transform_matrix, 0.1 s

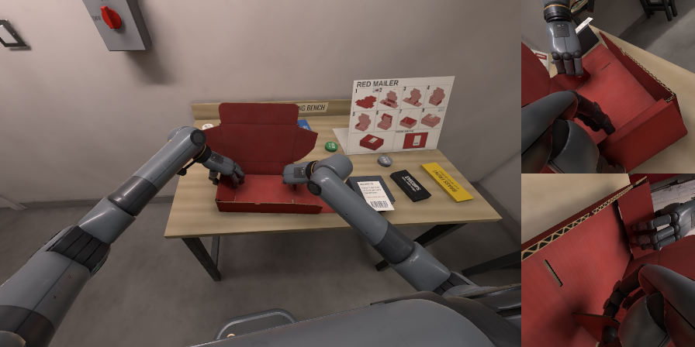R 555 -212 40, 54 -21 -81, 26 96 -8, 0, tips 17 32 106, 24 47 106, 6 45 63, -14 43 57. L 572 37 46, 1 2 -100, 17 99 2, 48, tips 17 -24 123, 26 -77 124, 6 -99 125, -16 -85 121. Base. Head -10 50. Camera 122 -12 619, 64 -11 -76, -17 -98 0
right matrix: -0.799 0.257 0.543 0.555 0.165 0.963 -0.214 -0.212 -0.578 -0.081 -0.812 0.040; gripper: 0.000; thumb: 0.017 0.032 0.106; index: 0.024 0.047 0.106; middle: 0.006 0.045 0.063; ring: -0.014 0.043 0.057
left matrix: -0.986 0.166 0.009 0.572 0.166 0.986 0.019 0.037 -0.006 0.020 -1.000 0.046; gripper: 0.048; thumb: 0.017 -0.024 0.123; index: 0.026 -0.077 0.124; middle: 0.006 -0.099 0.125; ring: -0.016 -0.085 0.121
base: 0.000 0.000 0.000
head: -0.175 0.871

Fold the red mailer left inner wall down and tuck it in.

right matrix: -0.809 0.254 0.530 0.555 0.158 0.963 -0.220 -0.213 -0.566 -0.094 -0.819 0.028; thumb: 0.021 0.051 0.096; index: 0.023 0.029 0.091; ring: -0.013 0.043 0.057
left matrix: -0.986 0.164 0.011 0.577 0.165 0.986 0.032 0.037 -0.006 0.033 -0.999 0.039; gripper: 0.034; thumb: 0.017 -0.032 0.122; index: 0.025 -0.068 0.123; middle: 0.006 -0.095 0.125; ring: -0.016 -0.083 0.121
base: 0.000 0.000 0.001
head: -0.173 0.871
